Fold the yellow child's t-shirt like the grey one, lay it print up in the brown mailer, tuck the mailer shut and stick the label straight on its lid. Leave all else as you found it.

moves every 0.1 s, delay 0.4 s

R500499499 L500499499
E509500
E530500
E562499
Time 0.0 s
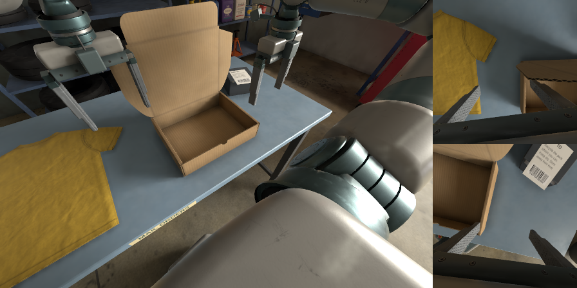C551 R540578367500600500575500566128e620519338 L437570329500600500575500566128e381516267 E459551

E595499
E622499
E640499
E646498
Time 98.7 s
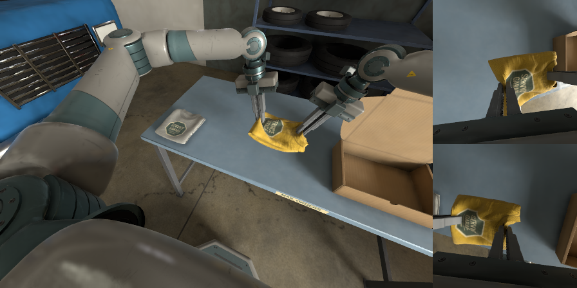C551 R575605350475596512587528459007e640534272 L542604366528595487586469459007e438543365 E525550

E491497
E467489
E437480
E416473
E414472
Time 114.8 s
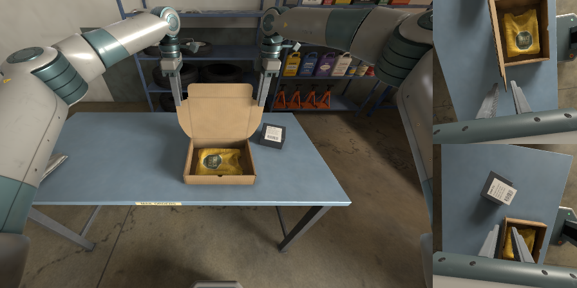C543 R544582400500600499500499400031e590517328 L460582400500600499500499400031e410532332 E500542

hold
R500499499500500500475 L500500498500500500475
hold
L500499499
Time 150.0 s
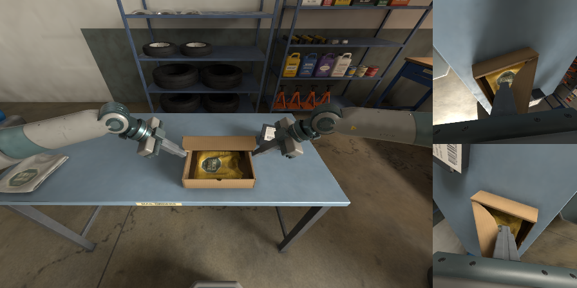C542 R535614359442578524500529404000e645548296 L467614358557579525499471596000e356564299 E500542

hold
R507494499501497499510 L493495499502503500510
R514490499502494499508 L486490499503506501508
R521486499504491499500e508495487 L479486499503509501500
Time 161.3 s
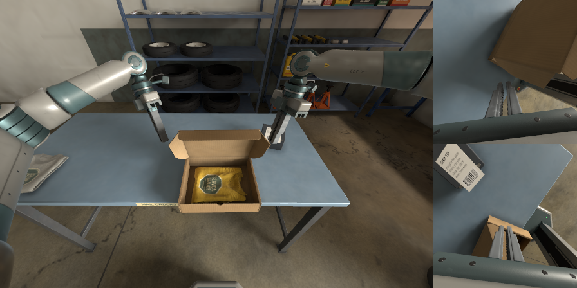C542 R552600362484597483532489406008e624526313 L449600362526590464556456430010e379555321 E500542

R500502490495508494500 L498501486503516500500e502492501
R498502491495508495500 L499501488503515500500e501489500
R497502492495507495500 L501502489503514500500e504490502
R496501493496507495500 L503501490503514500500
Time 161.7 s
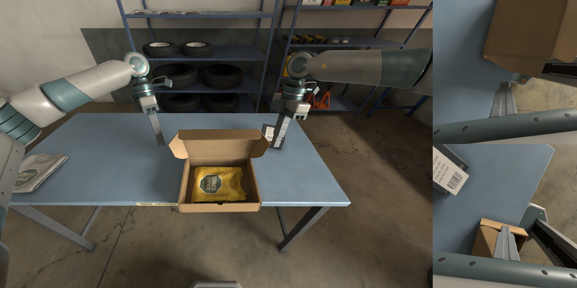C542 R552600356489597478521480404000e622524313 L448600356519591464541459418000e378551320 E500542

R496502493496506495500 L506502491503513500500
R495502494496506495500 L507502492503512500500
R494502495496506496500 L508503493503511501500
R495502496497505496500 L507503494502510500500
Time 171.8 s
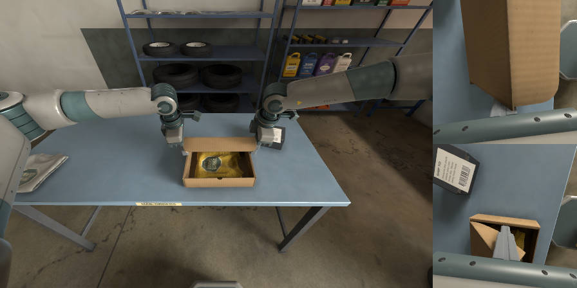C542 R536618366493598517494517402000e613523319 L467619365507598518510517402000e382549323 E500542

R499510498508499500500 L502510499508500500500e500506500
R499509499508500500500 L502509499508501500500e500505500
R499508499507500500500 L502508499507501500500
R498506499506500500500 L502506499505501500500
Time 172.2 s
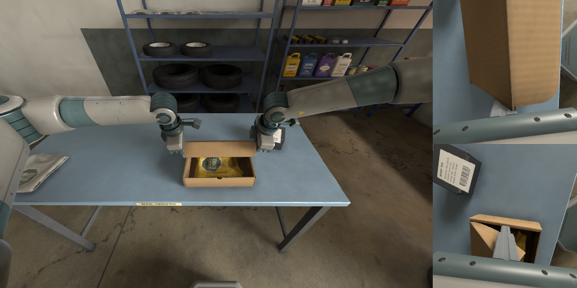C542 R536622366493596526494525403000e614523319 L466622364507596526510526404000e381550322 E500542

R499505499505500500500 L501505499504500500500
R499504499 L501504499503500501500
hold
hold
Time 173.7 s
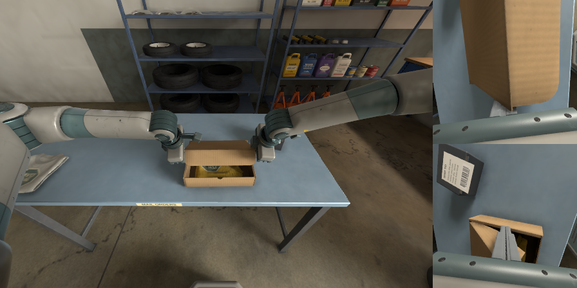C542 R538626366492592537494537407010e617527318 L467627364507592538510537408000e380554321 E500542

R501455490492499503512
R497452488491499503500
R493450485490498504512
R490451484490498504500
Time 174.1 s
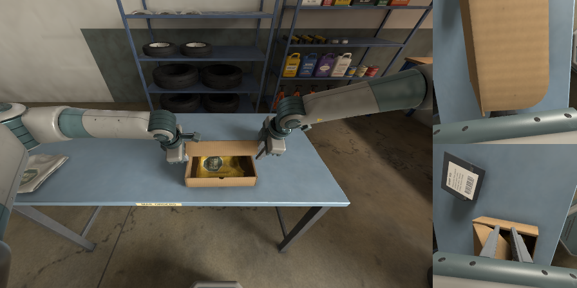C542 R543616364489594531495531405028e623520311 L466626364507592538509538408000e379554321 E500542

R487455484490498504509e494484496
R484466487490498504500
R481477491490498504503
R477489493490498504500
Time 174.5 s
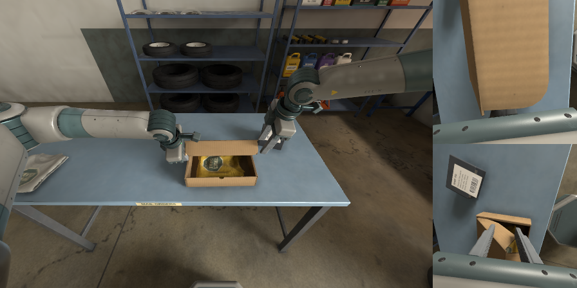C542 R542602361485596523495522403052e625515307 L466626364507592538509538408000e379554321 E500542

R473496495491498503500
R468500497491499503500
R463501498492499503504
R461503499492499503500e469505524
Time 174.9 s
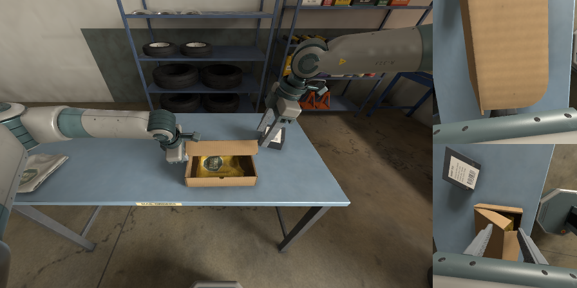C542 R538589357480597511496511401064e623510306 L466626364507592538510538408000e379554321 E500542

R460504500493498503500e468505523
R461504501494499503500
R464505501495499503500
R475503500
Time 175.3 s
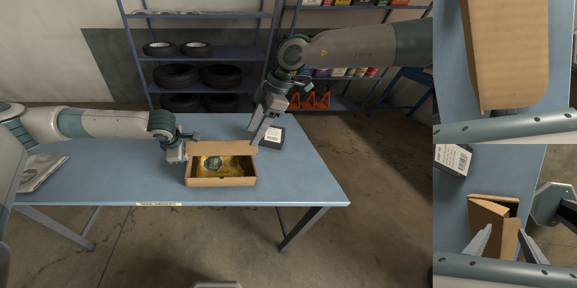C542 R527589356477597500498500400068e616511313 L466626364507592539509538408000e379554321 E500542

R487502499
R496499499499500501500
hold
R500499499
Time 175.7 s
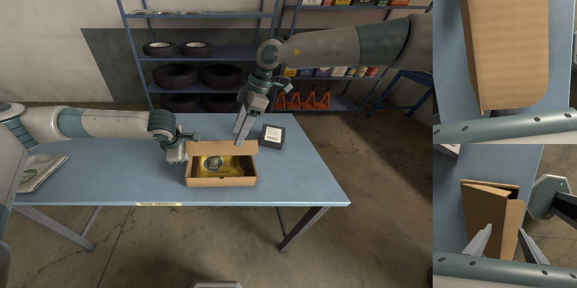C542 R513590356474596492500491400068e604513321 L466626364507592538509538408000e379554321 E500542

hold
R498500499499500500500
R494500499497500501500
R490500498495499501500
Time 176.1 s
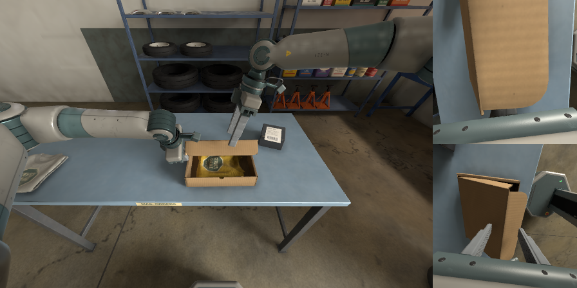C542 R511591356473596490500490401068e603514321 L466626364507592538510538408000e379554320 E500542

R487500498493499502500
R486502499492499502500
R485503500492499502500
R485505500492499502500
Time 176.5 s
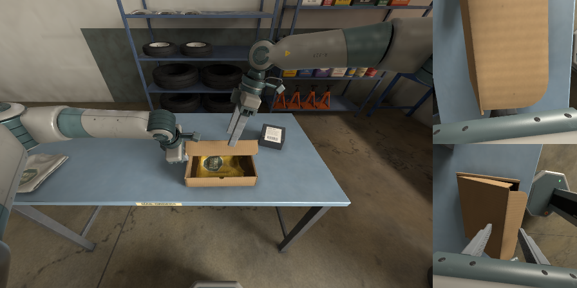C542 R510591356473596489500489401068e602514322 L466626364507592538510538408000e379554321 E500542

R486506501492499502500
R487508503494499501500
R489511506
R492513505
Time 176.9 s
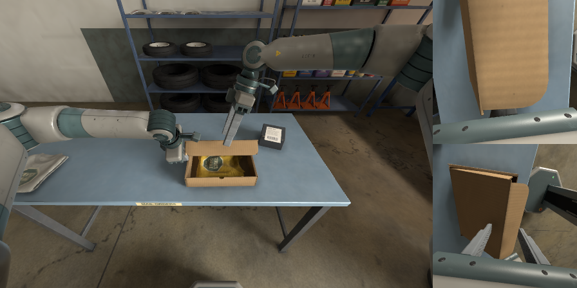C542 R506592356471594480501480402068e598518325 L466626364507592538510538408000e379554321 E500542

R496513502501500500500
R499512498503500500500e499502501
R500510495505500500500
R500510493506500500500 L501499499
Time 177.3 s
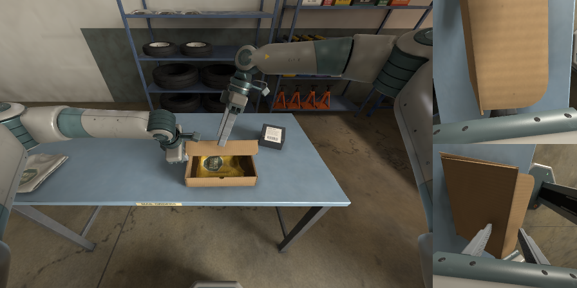C542 R501594357470592473503473404068e593522329 L466626364507592538509538408000e379554320 E500542

R501511492508500500500
R501512491509500500500 L497495502499500499500
R501513491509501501500 L490487507498501498500
R501513491509500501500 L484480513497501496500
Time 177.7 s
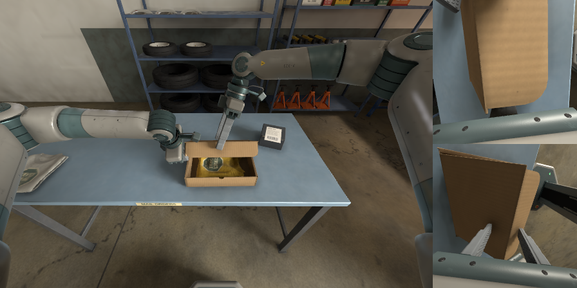C542 R500599357470592475503475403068e592523329 L466626364507592538509538408000e379554320 E500542

R501513491509500500500 L483476518496502495500
R501513492508500500500 L488476523495502493500
R500512492508500500500 L496478529494503493500
R500511493507500500500 L505480535494503492500
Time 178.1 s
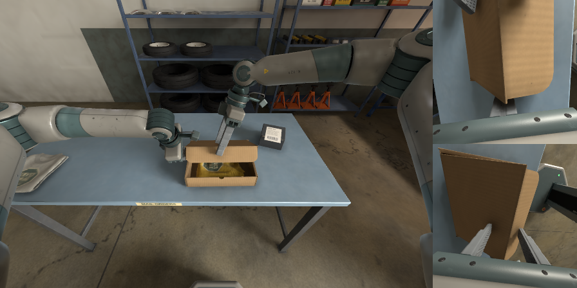C542 R500603355470594484503484401068e595521328 L465625365508592538509537407000e378553320 E500542

R501509494505500500500 L513482542494503492500e518495513
R501507495504500500500 L519484546494503491500
R501506496503500500500e499498500 L524487547493503491500
R501505496503500500500 L529492544493503491500
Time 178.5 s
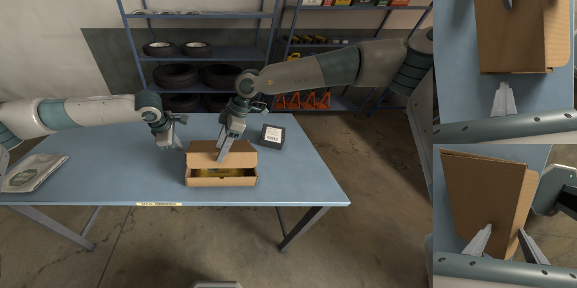C542 R501607353469595494502494400068e598520326 L460618372515594532510531405000e373550316 E500542

L534499541494503491500
L539506537494503491500
L544514534494502492500
L547519529494502492500
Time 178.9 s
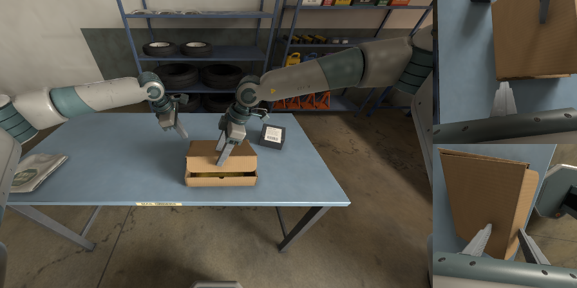C542 R500610351469595500502500400068e598518326 L465612387525594523509522403000e380549321 E500542

L547523521495502492500
L544526512495503492500
L540530504495503493500
L535533498495504494500e535524507
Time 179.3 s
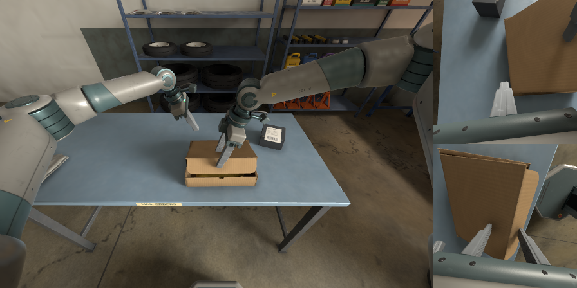C542 R501611351469595501502502400068e598518325 L477614401535592514507513401000e395554329 E500542

L530534494496504494500
L524530490497503495500
L517525484498500496500
L511516483499498498500
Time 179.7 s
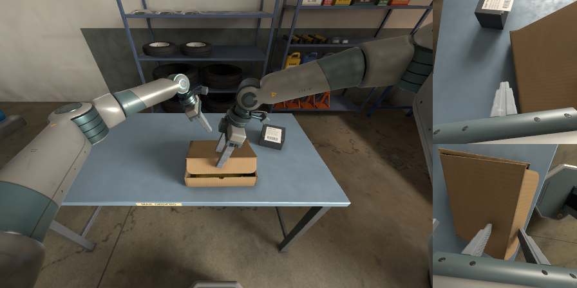C543 R500611351469595501503502400068e598518325 L492622407544590506504505400000e410562334 E500542

L505508487
hold
hold
hold
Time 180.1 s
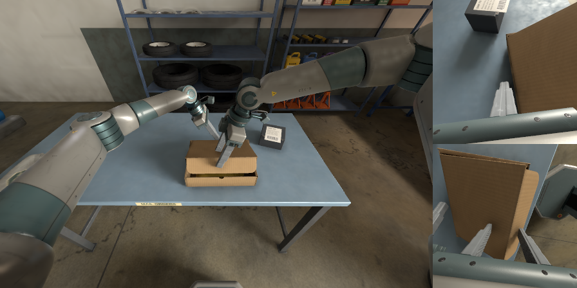C543 R500610351469595501503502400068e597517325 L501633403550587501501500400000e415570335 E500542

L500499499
hold
R500500500
R500500501
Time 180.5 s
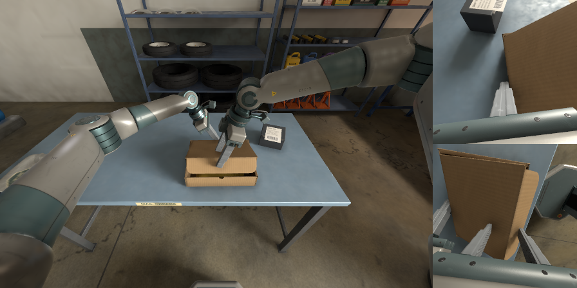C543 R500610351469595501503502400068e598517325 L502635401550587501503500400000e414571335 E500542

R500501503
R500502504
R500503505
R499504505501500500500
R499504505
R499505505502500500500
R500506504503500500500
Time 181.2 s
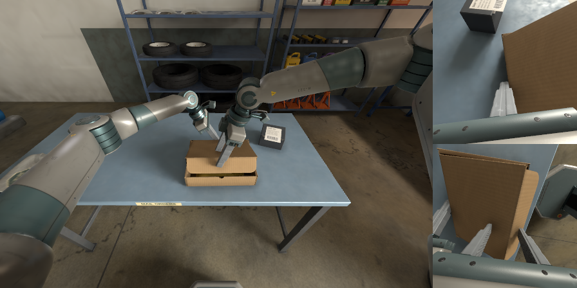C542 R500611352469595501502502400068e597518326 L502635401550587501503500400000e414571335 E500542

R500506504504500500500
R500506503
R500506503504500500500
R500507502504500500500
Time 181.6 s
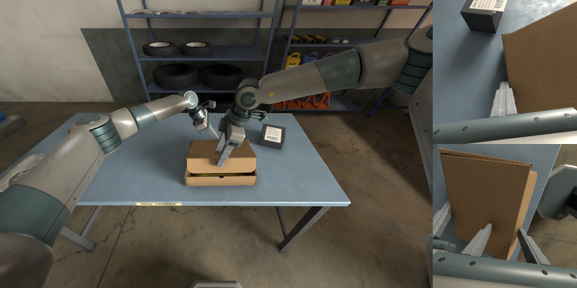C542 R500612353469595501502502400068e597519326 L502635402550587502503500400000e414571335 E500542

R500507501505500501500
R500507501505500501500
R500507500505500500500
R500506500505500500500e496497501
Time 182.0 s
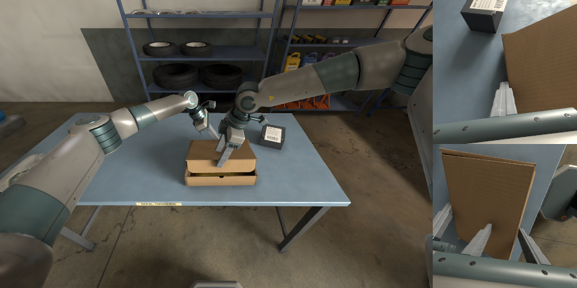C542 R500614354469595504502505400069e597519326 L502635402550587502503500400000e414571335 E500542

R500505500505500500500
hold
hold
hold
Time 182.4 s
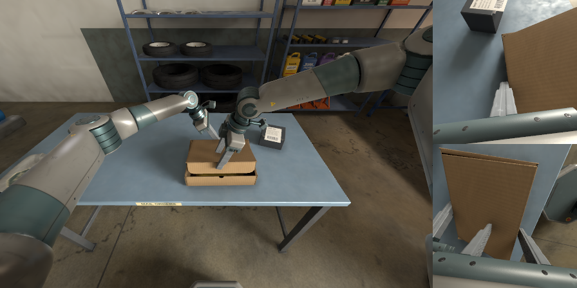C542 R500616354469595508502510400069e597519326 L502635402550587502503500400000e414571335 E500542

hold
hold
R500500502
R500501502502500500500
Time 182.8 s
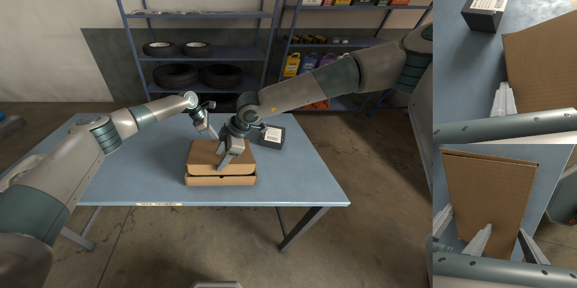C542 R500618354469594511502513401069e596518326 L502635402550587502503500400000e414571335 E500542

R500502502503500500500
R500504501504500500500
R500505501505500500500
R500506500506500500500
R500506499506500500500
R500506499506500500500
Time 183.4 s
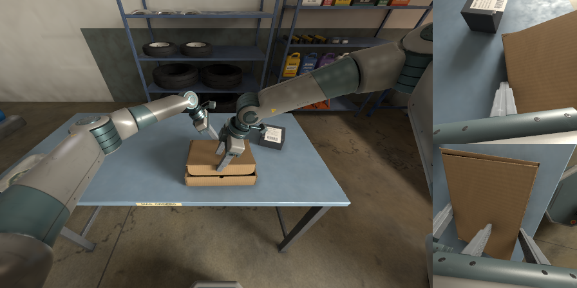C542 R500619354469594512502514401069e596518326 L502635402550587502503500400000e414571335 E500542

R500506498506500500500
R500506498505500500500
R500505498504500500500
R500504498503500500500
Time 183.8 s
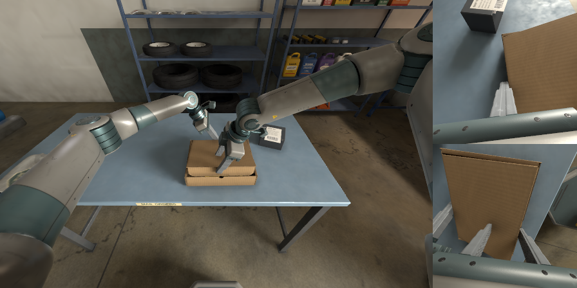C542 R500621353469593517502519402069e595518326 L502635402550587502503500400000e414571335 E500542

R500503498503500500500
hold
hold
hold
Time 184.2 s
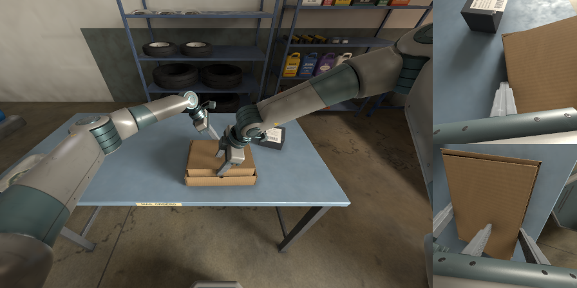C543 R500623353469592522502524403069e595519327 L502635402550587502503500400000e414571335 E500542

hold
R500499499498500500505
R500498498494500500510e497497500
R500497496490500500500
R500496495487500500503
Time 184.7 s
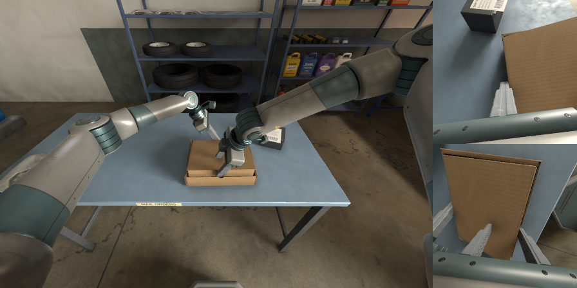C543 R500624352469592524502526403069e595520327 L502635402550587502503500400000e414571335 E500542

R499496495485500500500
R499497496485500500500
R499500496486500500500
R499502496488500500500
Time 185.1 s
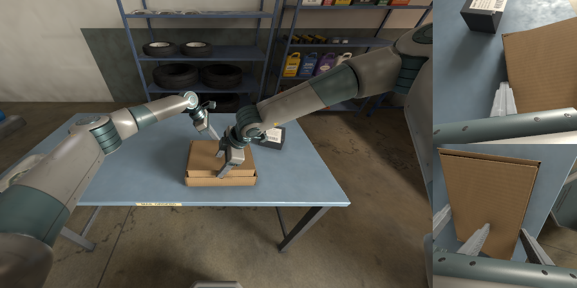C543 R501623352469593519502520402079e595519327 L502635401550587502503500400000e414571335 E500542

R500504497489500500500
R500505497491500500500
R500506497493500500500
R500507498495500500500
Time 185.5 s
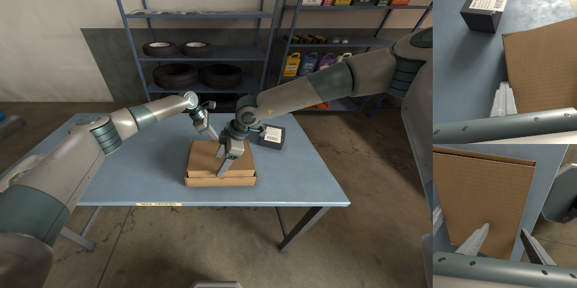C543 R500622351469595503502504400082e595522328 L502635401550587501503500400000e414571335 E500542

R500507498
R500507498500500500500 L500499499
R500507498
R500507498502500500500
